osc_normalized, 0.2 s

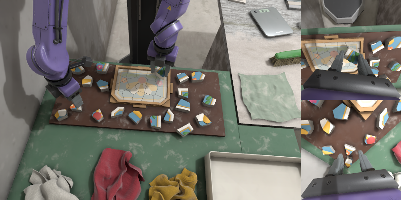R 545 -217 92, 0 0 -100, 61 79 0, 46. L 391 71 78, 0 0 -100, 22 97 0, 43. Camera 859 32 704, -48 1 -88, -6 100 5

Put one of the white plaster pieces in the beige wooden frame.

[0.001, 0.003, 0.001, 0.000, 0.000, 0.000, 0.02, 0.000, 0.000, 0.000, 0.000, 0.000, 0.000, 0.30]
